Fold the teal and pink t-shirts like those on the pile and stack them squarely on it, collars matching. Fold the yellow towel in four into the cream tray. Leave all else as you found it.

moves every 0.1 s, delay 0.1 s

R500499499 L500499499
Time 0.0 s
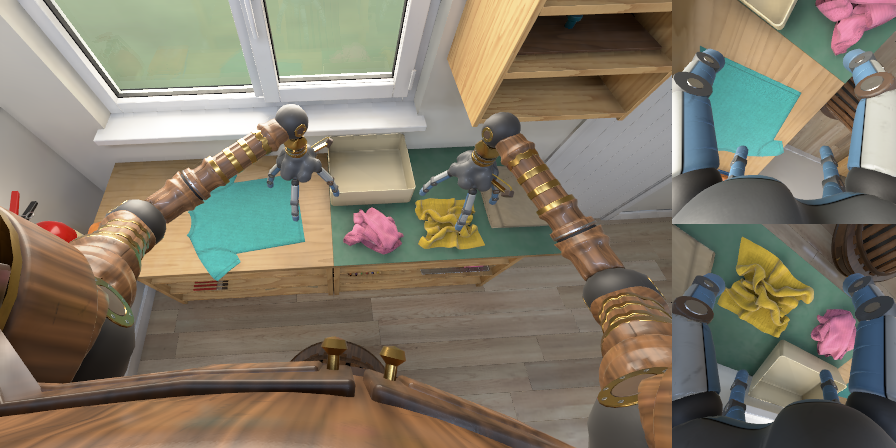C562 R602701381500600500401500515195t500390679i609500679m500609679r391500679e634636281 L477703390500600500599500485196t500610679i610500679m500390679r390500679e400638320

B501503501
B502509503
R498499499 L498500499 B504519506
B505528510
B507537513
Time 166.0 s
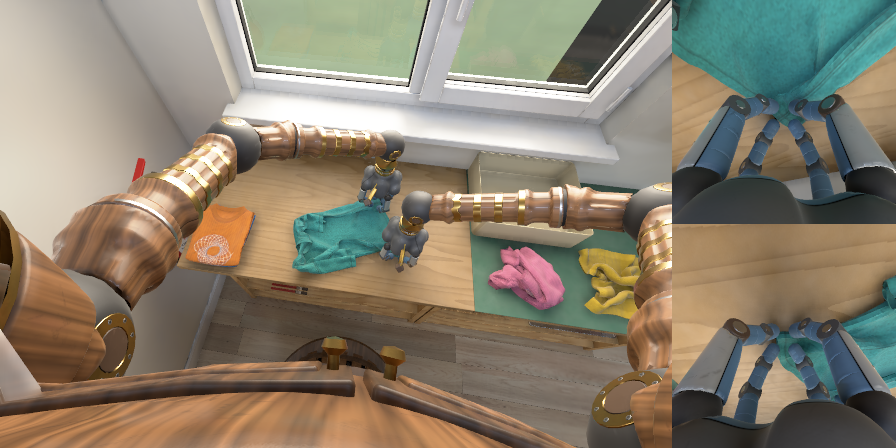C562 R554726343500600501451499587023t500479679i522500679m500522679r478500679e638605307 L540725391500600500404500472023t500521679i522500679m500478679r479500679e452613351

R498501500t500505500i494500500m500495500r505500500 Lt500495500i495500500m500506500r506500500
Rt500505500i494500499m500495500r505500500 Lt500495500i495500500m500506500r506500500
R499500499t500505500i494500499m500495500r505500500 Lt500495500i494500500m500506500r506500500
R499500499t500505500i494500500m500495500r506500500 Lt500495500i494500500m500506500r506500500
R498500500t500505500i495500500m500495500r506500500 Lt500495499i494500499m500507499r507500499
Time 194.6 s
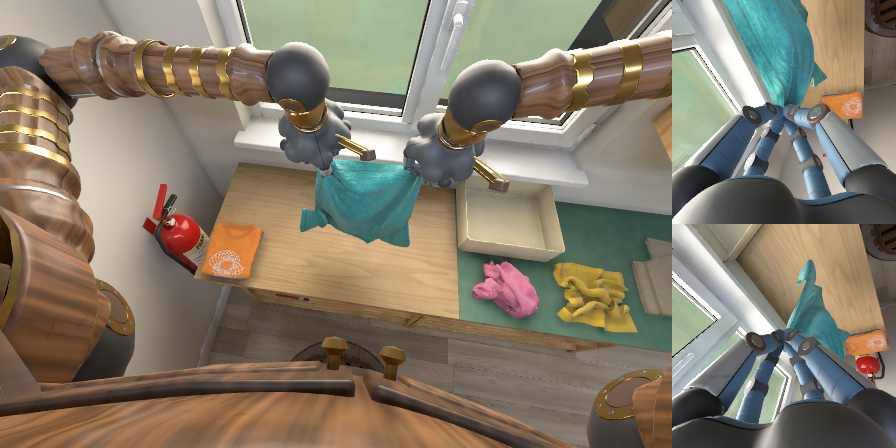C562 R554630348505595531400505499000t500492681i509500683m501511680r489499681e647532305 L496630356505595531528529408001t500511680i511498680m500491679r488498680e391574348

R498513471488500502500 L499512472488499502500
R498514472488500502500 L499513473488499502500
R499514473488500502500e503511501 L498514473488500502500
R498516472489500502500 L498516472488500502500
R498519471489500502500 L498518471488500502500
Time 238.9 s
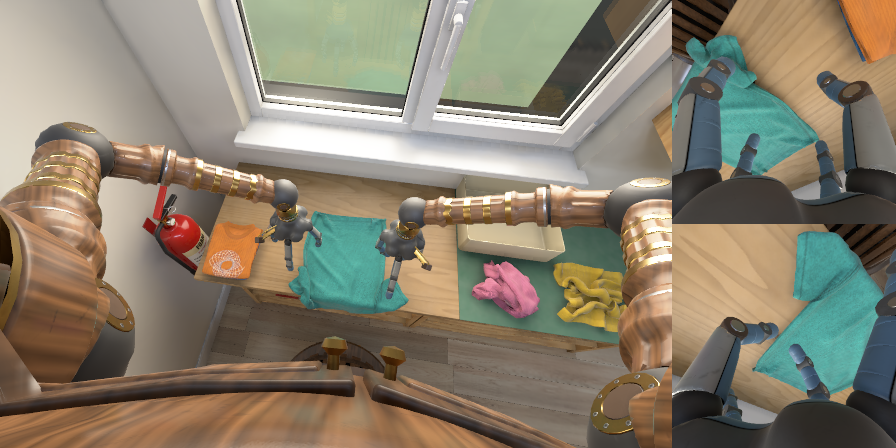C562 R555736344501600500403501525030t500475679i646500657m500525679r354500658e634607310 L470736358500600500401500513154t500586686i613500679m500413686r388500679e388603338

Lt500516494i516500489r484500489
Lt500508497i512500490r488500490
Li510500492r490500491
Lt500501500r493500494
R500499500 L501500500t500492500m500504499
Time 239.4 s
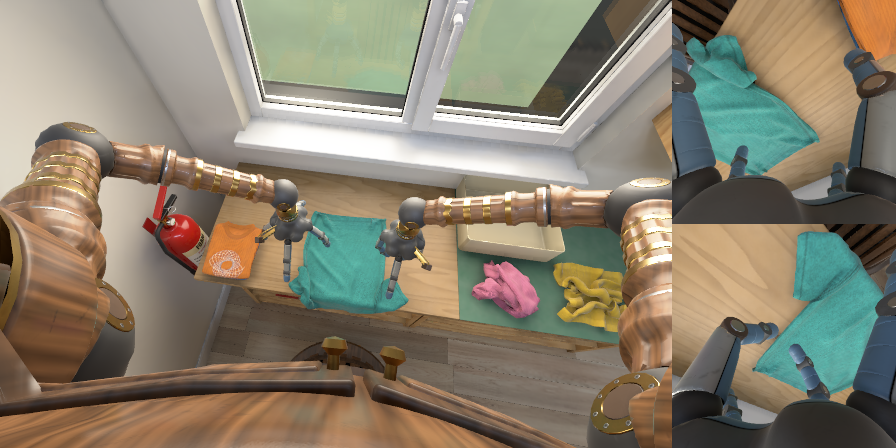C562 R555736344501600500403501525030t500475679i646500657m500525679r354500658e634607310 L470736358500600500401500513196t500610679i645500658m500391679r356500659e388603338

R500499504500499500500 L502500503t500486500m500509499
R500500509 L503499507t500488500m500511500
R499500513 L504499511t500492500m500512500
R498500516500499501500 L505500514t500495500m500512500
R498500519 L506500516t500496500m500512500
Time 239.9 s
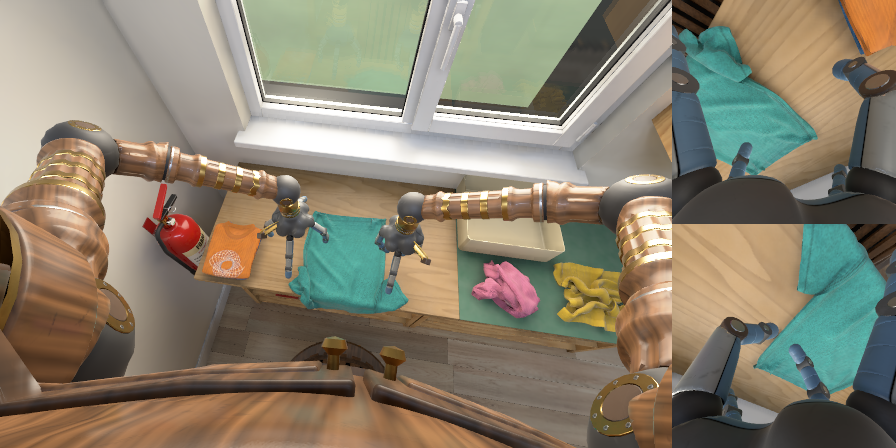C562 R554736351500600500403500524030t500475679i646500657m500525679r354500658e631607312 L471736364500600500401500513167t500594679i646500657m500407679r354500657e391604339

R499500520500499500500 L506500517t500495500m500512500
R499500520501498500500e488498510 L506500516t500493500m500512500
R498501519 L506501516t500492500m500512500
R498501518500499500500 L506501515t500492500m500512500
R498502517500499500500 L506501515501501500500t500492500m500512500
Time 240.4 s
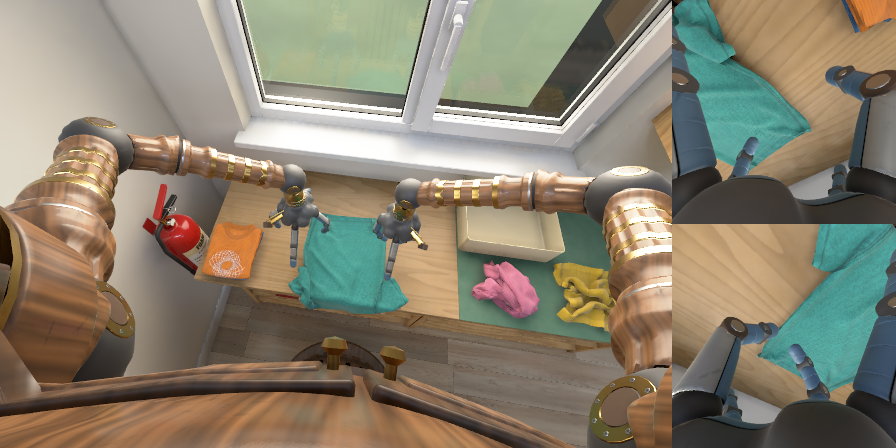C562 R553737361500600500402500522030t500475679i646500657m500525679r354500658e627606316 L474737372500600500401500513141t500584679i646500657m500424679r354500657e395604342

R499502518501499500500 L506502515t500492500m500512500
R499502517501498500500 L506503514t500492500m500512500e515502507
R499502516 L506502514t500492500m500512500
R499503515500499500500 L506502514t500491500m500512500
R498503515 L506503513t500488500m500512500
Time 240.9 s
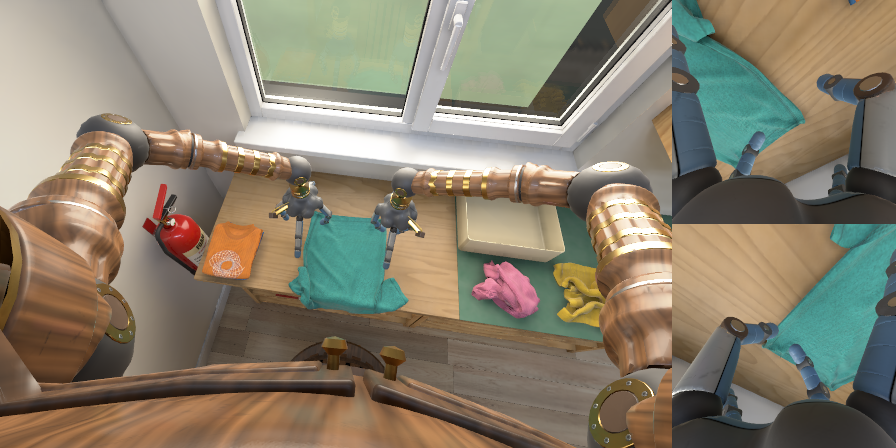C562 R552739372500600499402500519030t500475679i646500657m500525679r354500658e620608319 L478739382500600500401500513106t500570679i646500657m500444679r354500657e402606345

R498503514501499500500e487502507 L505503512t500488500m500512500
R499504514501498500500e487502506 L505503512500501500500t500488500m500512500
R499504514e486504505 L505503512t500488500m500512500
R499504513 L505504512t500488500m500512500
R499504513501499500500 L505505511t500487500m500513500
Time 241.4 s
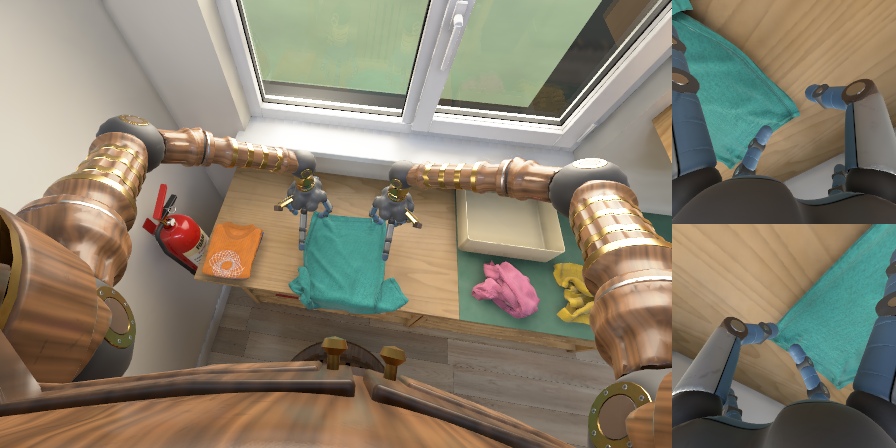C562 R552742379500600499401500517030t500475679i646500657m500525679r354500658e615609322 L480741389500600500401500514071t500552679i646500657m500461679r354500657e407607346

R499505512501498500500 L505506511t500487500m500513500
R499508511 L505507511501499500500t500487500m500506500
R499511511500499500500 L505510510t500487500m500505500
R499513510500499500500 L504513508t500490499m500502499
R499513508501498500500 L504514507t500494496i498500502m500513494r503500503
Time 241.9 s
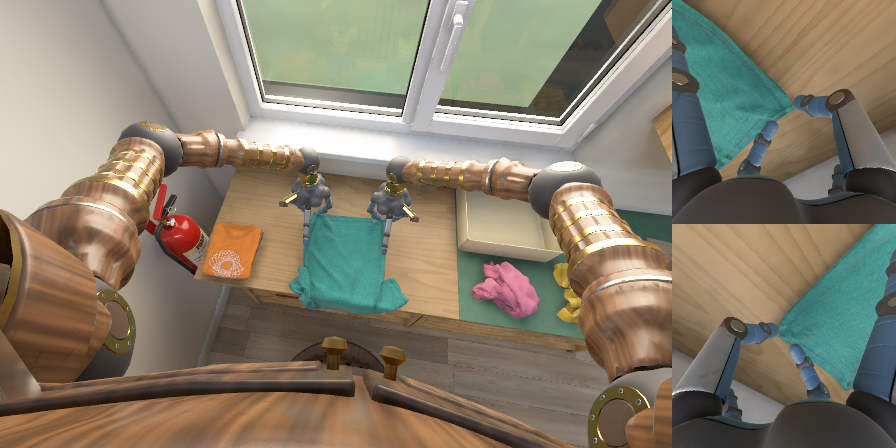C562 R551747387500600499401500514030t500475679i646500657m500525679r354500658e606614323 L483747395500600500401500513035t500529679i646500657m500474679r354500657e416613346

R499513506 L503512507501499500500t500497500i500499500m500501500r500500501e518509501
R499510505 L503510504t500497499i499500500m500505498r501500501
R500506503 L502506503t500489495i497500503m500514492r505500505
R500502501 L501502501t500500501i501500499m500496501r499500499
Lt500499500i502500498m500501500r500500499
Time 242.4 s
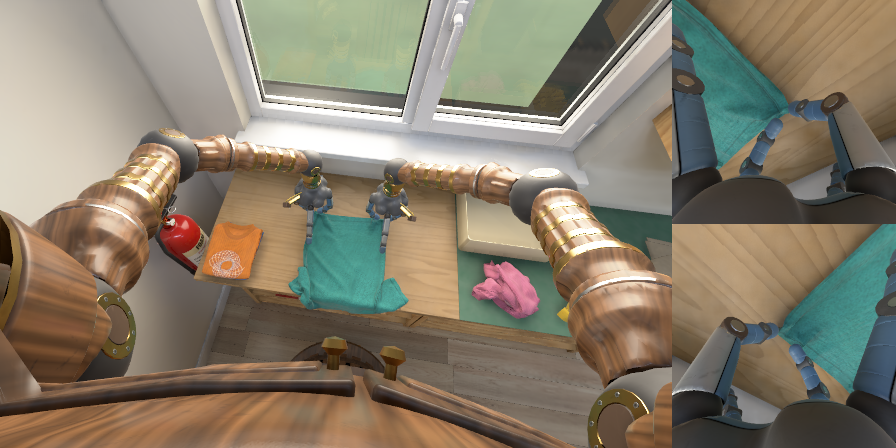C562 R551752390500600500401500513030t500475679i646500657m500525679r354500658e601618323 L484752398500600500401500513014t500520675i642500661m500487673r357500660e421616346

Lt500507504i503500497m500489506r497500498
Lt500502502i502500498m500493503r498500498
hold
hold
hold
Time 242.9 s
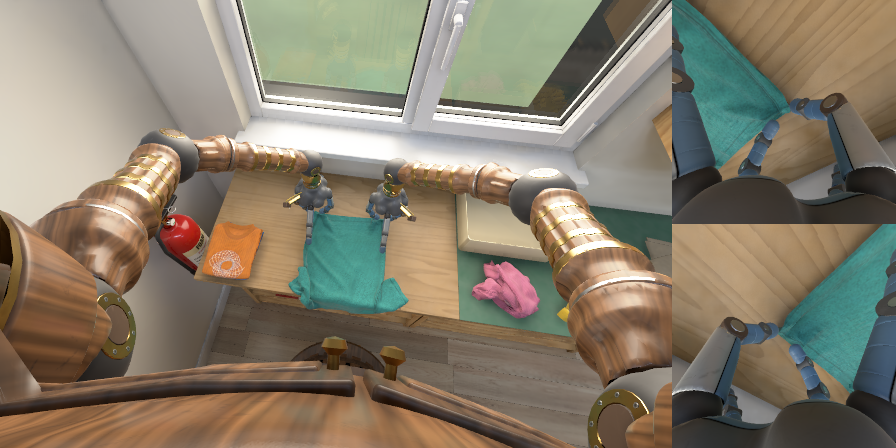C562 R551752390500600500401500513030t500475679i646500657m500525679r354500658e601618323 L484752398500600500401500513030t500525679i646500658m500475679r355500658e421616346

L501498498
hold
hold
R499500498 L500501498
R498502497 L501503496
R498506495 L501506495
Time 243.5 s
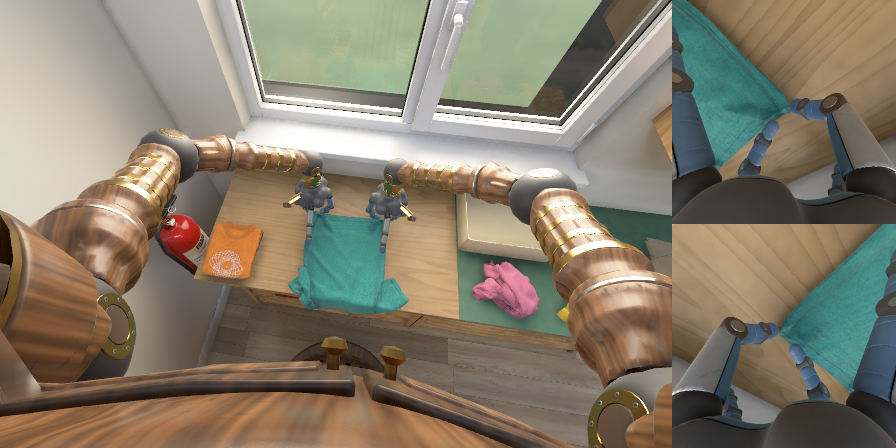C562 R550753390500600500401500513030t500475679i646500657m500525679r354500658e600618323 L484753398500600500401500513030t500525679i646500658m500475679r354500657e421616346

R498508495e489505500 L501508495
R499509496e488506500 L500509495
R500509498e488508499 L500509497
R499507498 L500507499
R500504499500499500500 L501504499
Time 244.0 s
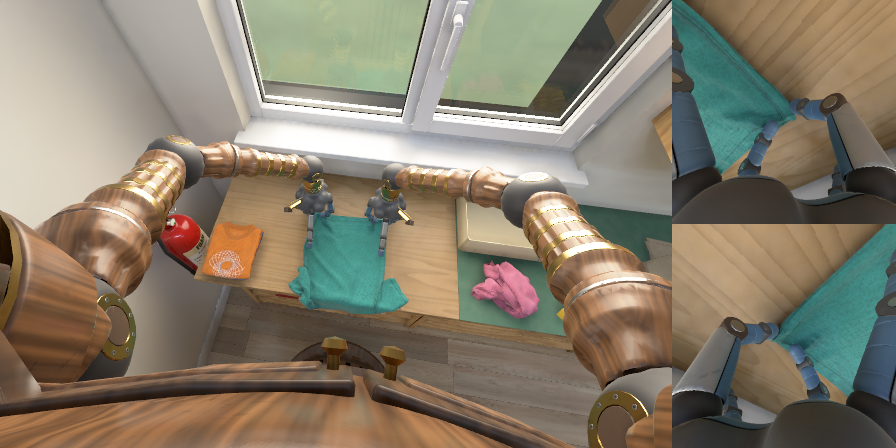C562 R549758389500600500401500513030t500475679i646500657m500525679r354500658e597621323 L485758397500600500401500513030t500525679i646500658m500475679r354500657e424620345

hold
L500500498
Rm500501501
Lm500499501
Rt500502500m500498500 Lt500497500m501501501
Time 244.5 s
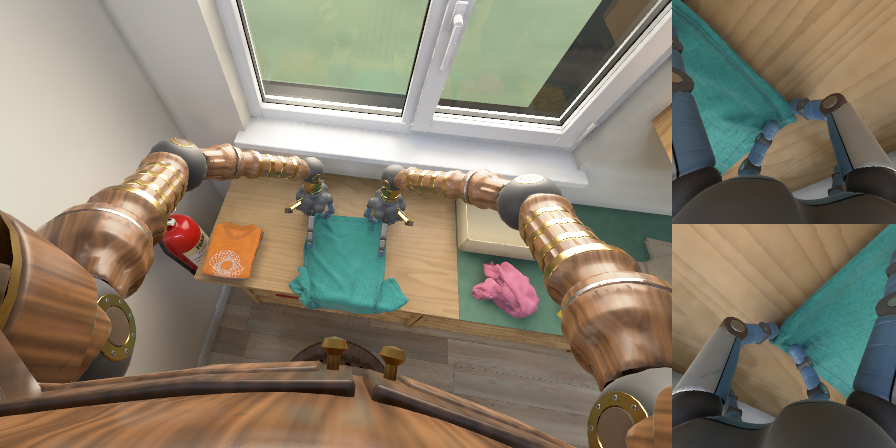C562 R549759389500600500401500512029t500475679i646500657m500524678r354500658e597621323 L485759397500600500401500513029t500525679i646500658m500476678r354500657e424620345

R500501499t500504500m500496500 L501500499t500495500m500503501
R498501499t500504500 L502500498t500495500m500504501
R498500499t500504500m500497501 L502501498t500495500m500504500
R498500499t500504500m500497501 L502501498t500495500m500505500
R498500499t500504500m500497501 L503500498t500495500
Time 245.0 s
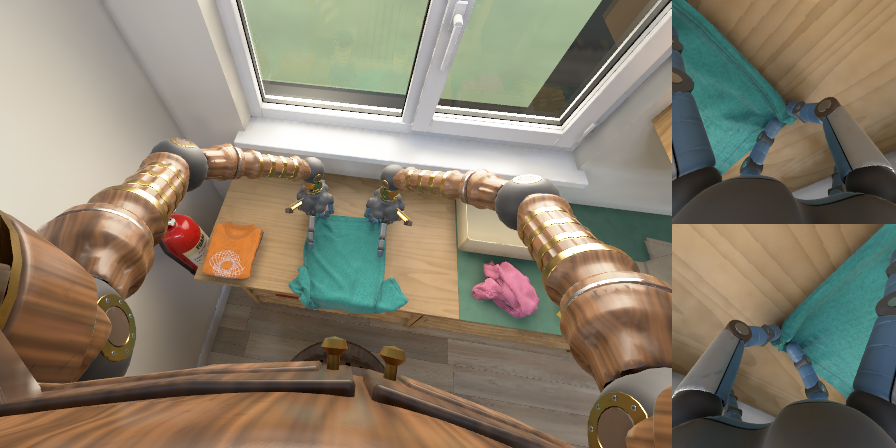C562 R548759389499600500401499512017t500481679i646500657m500518678r354500658e596622323 L486759397500600500401500513016t500517679i646500658m500482678r354500657e424620345

R498500499t500505500m500496501 L503500498t500495500m500504501
R498500499t500505500m500496501 L503500498t500495500m501504501
R498501499t500505500m499496500 L503500498t500495500m501504501
R498501498t500505500m499496500 L503501498t500494500m501504501
R498500498t500505500m499496501 L502501498t500494499m501504500
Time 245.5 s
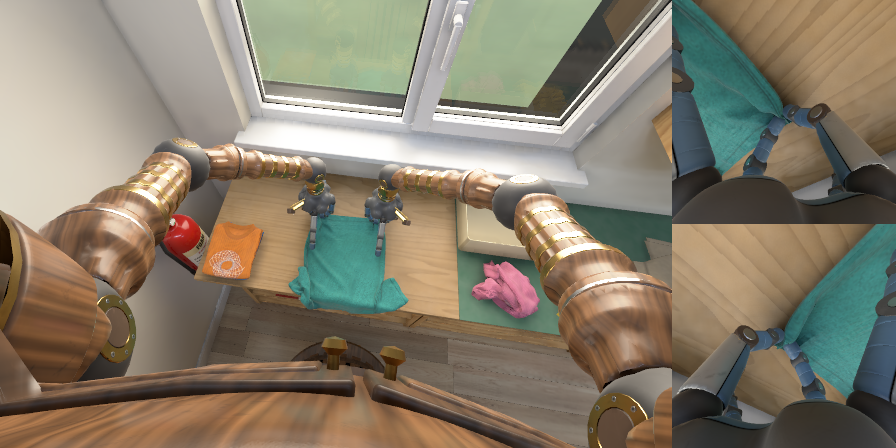C562 R547759390500600500401500512003t500488679i646500657m501511678r354500658e594622323 L487759397500600500401500512001t500510680i646500658m500489679r354500657e425620345

R498500499t500505500 L502501498t500493499
Rt500503499m500495501 Lt500488493i497500502m500514492r502500502
Rt500508496i499500501m499492496 Lt500478486i492500506m500528481r505500505
Rt500519489i494500505m499478485r503500503 Lt500470478i492500506m500539469r508500506
R500502498t500529481i492500506m499466473r507500506 Lt500470479i492500506m500539470r508500506
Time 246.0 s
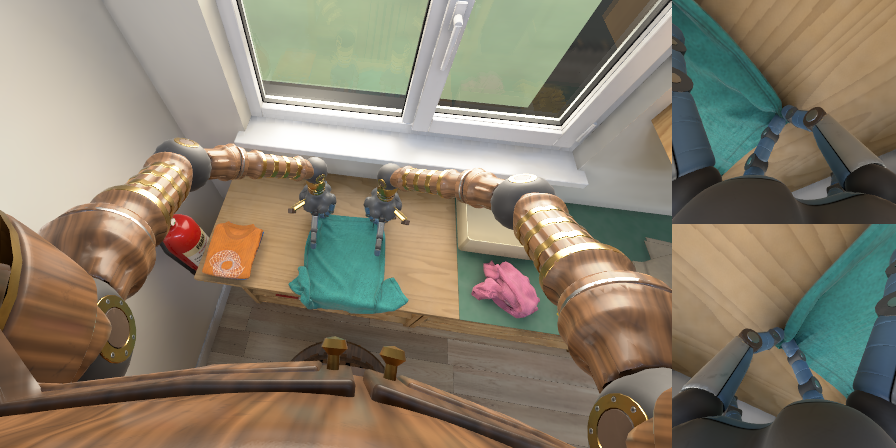C562 R546758390500600500401500512000t500489681i644500659m501508680r355500658e594622324 L488758397500600500401500513000t500509680i639500663m500490679r359500662e426620345

Rt500531479i492500506m499462470r509500508 Li492500506r508500506
Ri492500506r508500506 Li492500505r508500505
Ri492500505r509500506 Li492500505r508500505
Ri492500505r506500504 Li492500505r508500505
Ri492500505r502500501 Li493500504r508500505
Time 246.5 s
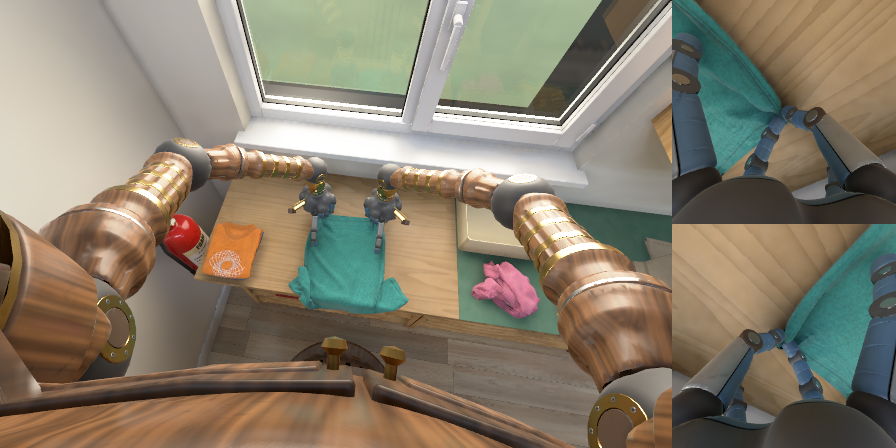C562 R546758390500600500401500512000t500489680i632500668m501508679r371500671e594622324 L488758397500600500401500512000t500509680i629500670m500490679r370500669e426620345

Ri493500504 Li493500504r508500505
R500498498i493500504 L500498499i493500504r509500504
R500494498i493500504r495500497 L500493500i494500503r507500503
R500489500i494500503 L499489501i495500503r505500502
R501485501i494500503 L499485502
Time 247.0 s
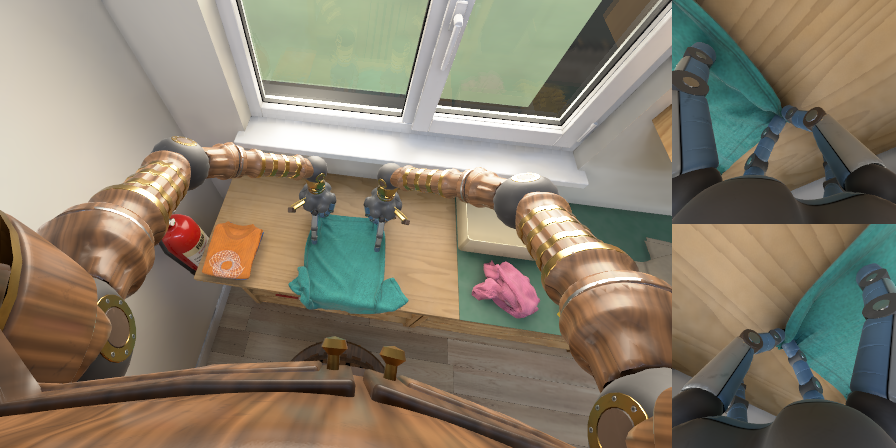C562 R546757389500600500401500512000t500489680i621500674m501509679r374500673e595621323 L488757397500600500401500513000t500509680i618500676m500490679r383500676e425620345

R502483502500501500500i495500503 L498484505i498500501e501491506
R503484503 L496483509
R504485507500501500500e499492505 L496484511500501500500
R505487510e496493505 L497487513
R505492511500501500500e492498504 L497492514500501500500
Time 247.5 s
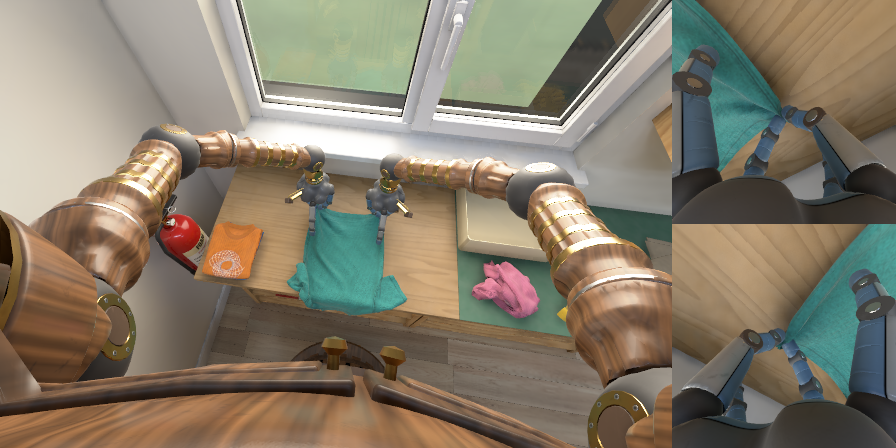C562 R548748393500600500401500513000t500489680i616500677m501509679r371500671e599615326 L486748403500600501401500513000t500509680i615500677m500490679r384500676e422613348

R504497511 L499497513
R504501511500501500500 L500502513500501500500
R503505511 L501505513
R503509510 L502508512500501500500
R503511509501501500500 L502510511
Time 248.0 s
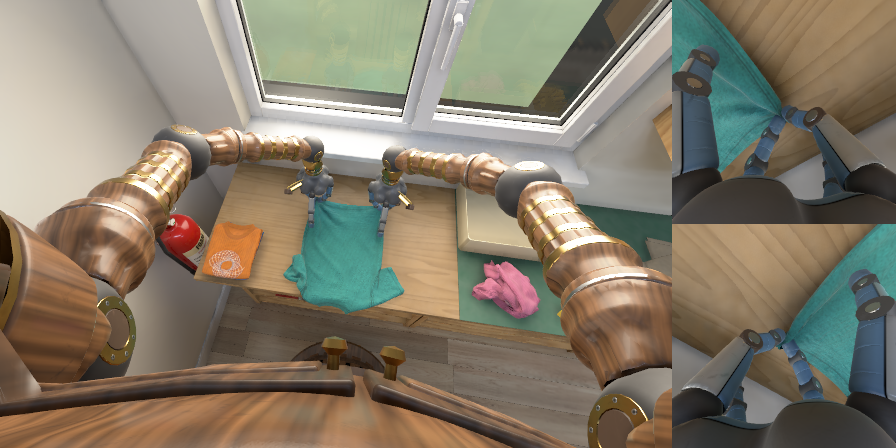C562 R550749400500600499401500515000t500489680i615500677m501509679r371500671e594616326 L485749410500600500401500515000t500509680i616500677m500490679r384500676e427615348

R502509508 L501510508
R502508505 L501508506
R500504502 L501504502
L501500499
R500498498
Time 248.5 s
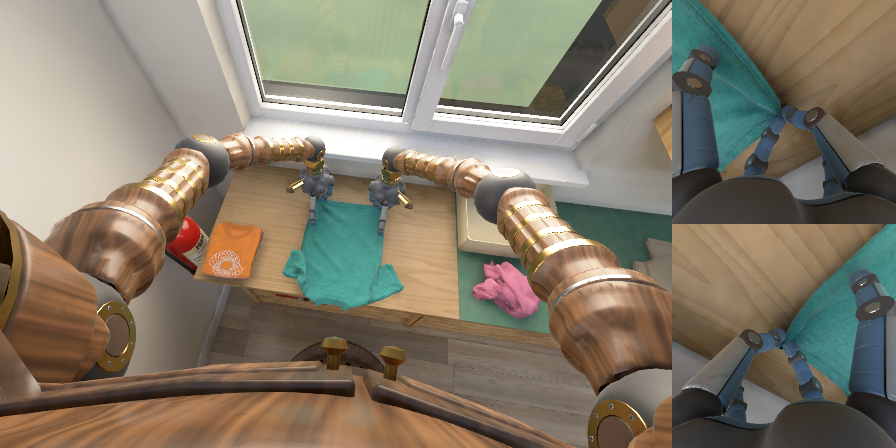C562 R550754403500600500401500515000t500489680i615500677m501509679r371500671e586621326 L486754414500600500401501515000t500509680i616500677m500490679r384500676e435620346

hold
hold
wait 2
R500498497
hold
hold
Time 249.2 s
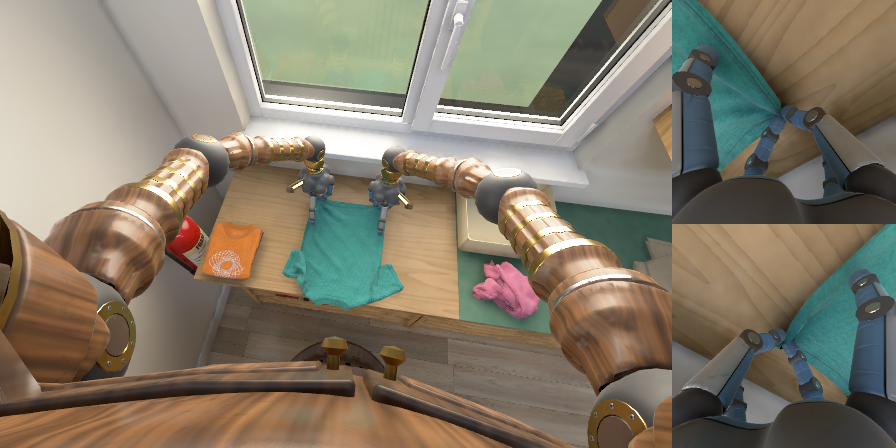C562 R550754403500600500401500516000t500489680i615500677m501509679r371500671e586621326 L486754414500600500401500515000t500509680i616500677m500490679r384500676e435620347

hold
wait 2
R500497498e497503502 Le504502502
Re502504503 Le500503504
Re504506504 Le497506504
Re505507503 L500497499e496507504
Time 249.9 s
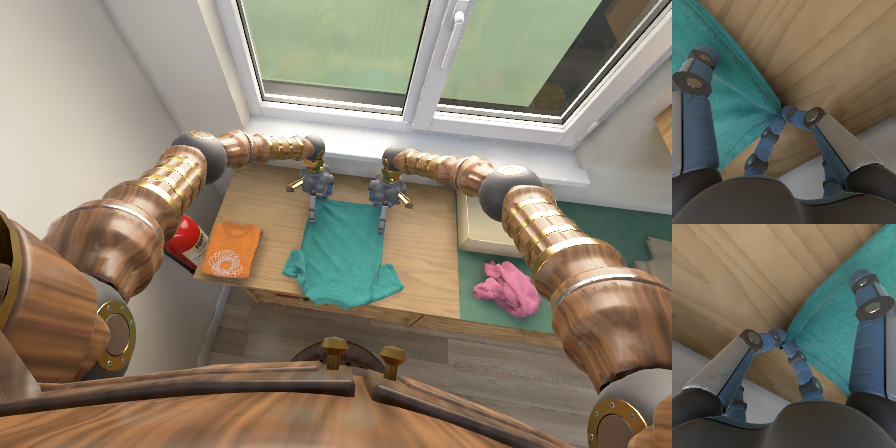C562 R550752403500600500401500515000t500489680i615500677m501509679r371500671e588619326 L486752414500600500401500515000t500509680i616500677m500490679r384500676e434618348

Re506508503 Le496508504
Re507509503 Le495509504
Re507510504 Le495509505
Re507510504 Le495510505
Re506510503 Le495510504
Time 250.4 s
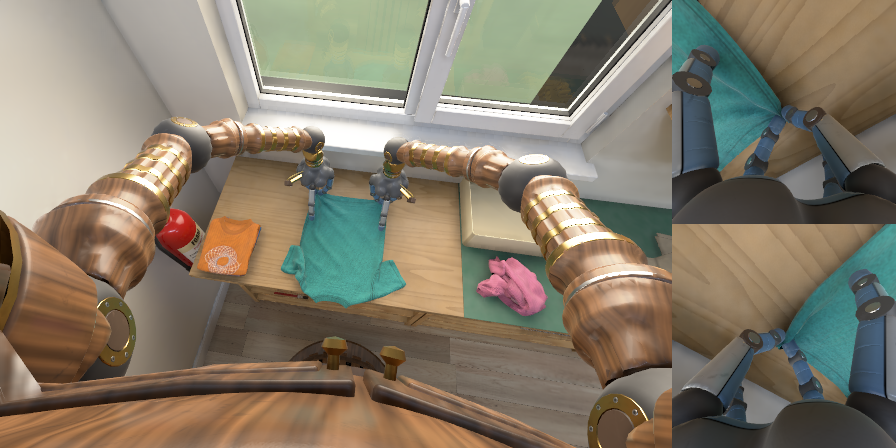C562 R550741403500600501401500515000t500489680i615500677m501509679r371500671e597612328 L486741414500600500401500515000t500509680i616500677m500490679r384500676e426611351

Re505510503 L501499498500501500500e496510503
Re504510503 Le497510504
Re504510503 Le497510503
Re503510503 Le498510503
Re503510502 Le498510503
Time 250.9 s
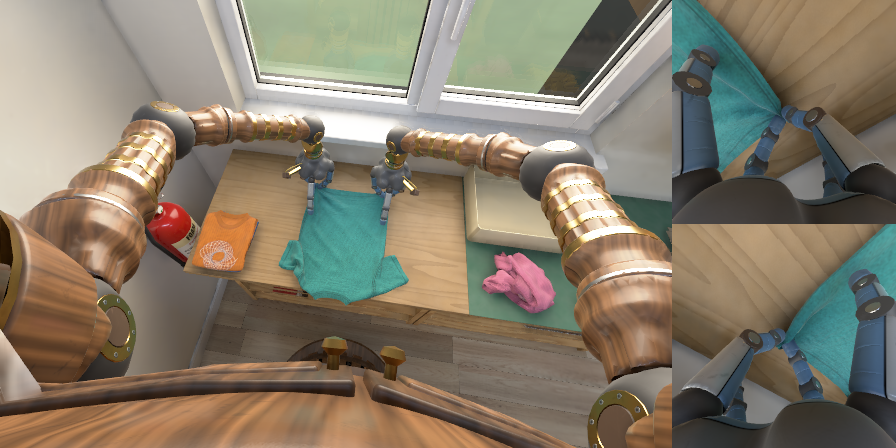C562 R550730403500600501401500515000t500489680i615500677m501509679r371500671e603605329 L486731414500600500401500516000t500509680i616500677m500490679r384500676e421604352

R501499499e503510503 L500499499e498510503
Re501510502 Le499509503
Re499508502 L500499499e501508502
R501500499e497507502 Le503507501
Re497506501
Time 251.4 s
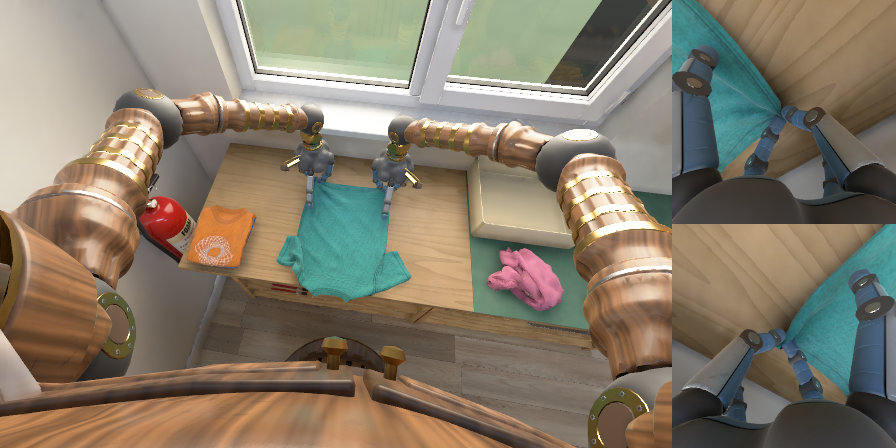C562 R550722403500600500401500515000t500489680i615500677m501509679r371500671e606600330 L486723414500600500401500516000t500509680i616500677m500490679r384500676e418598353

hold
hold
hold
hold
hold
R500500498501500506500 L502497499500500502500
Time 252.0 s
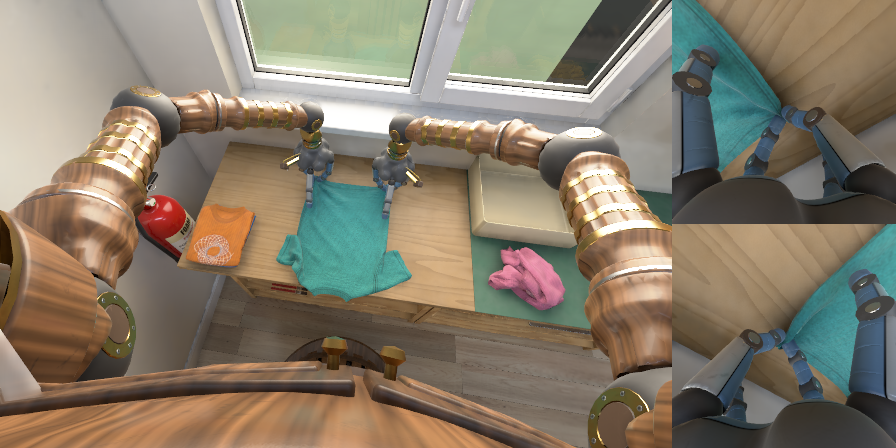C562 R551721403500600500401500515000t500489680i615500677m501509679r371500671e607599330 L486721414500600500401500516000t500509680i616500677m500490679r384500676e417598354

R501500498502500512500 L503494498501500505500
R503500498502500514500 L506491498502500507500
R503500499502500515500 L509489497502500509500
R502501499502500515500 L510489497501500510500
R501501499503500514500 L511490497501500510500
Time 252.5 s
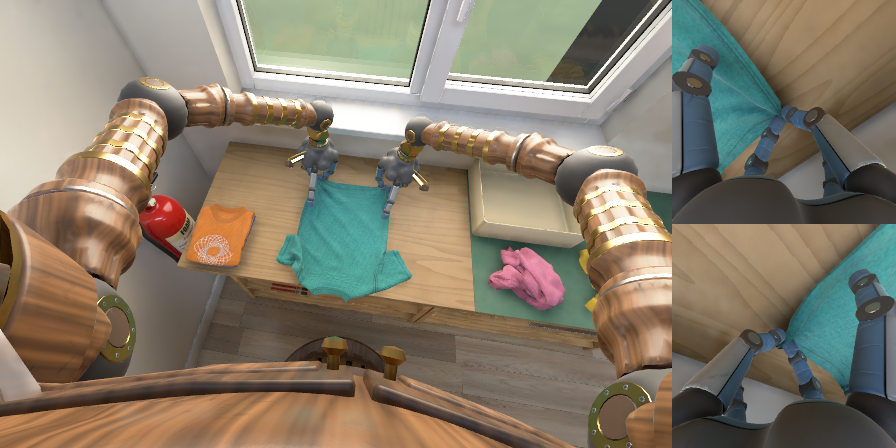C562 R550722403477597503404477515000t500489680i615500677m501509680r371500671e618607321 L488717413489599502402489516000t500509680i616500677m500490679r384500676e426593357

R500501498503500514500e510519483 L511492497502500510500
R500501498502500515500 L512493497502500510500
R501500499502501515500 L513495497501500509500
R501501499503501514500 L514497497501500509500
R501501499503500514500 L514499496502500510500e543503501
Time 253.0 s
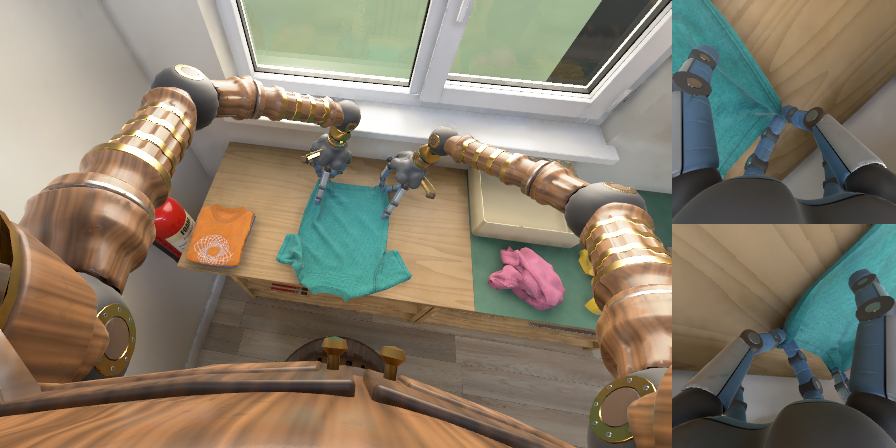C562 R549722403452587507414452514000t500490680i615500677m500509680r371500671e624618310 L494714413471596505406471515000t500509680i616500677m500490679r384500676e442592359

R501501498502500514500 L513501496502500510500
R500501498502500514500 L513503497502500510500
R500501498503500513500 L512506497502500510500
R499501498502501509500 L511507497502500509500
Rm500461469 L510509496502500509500
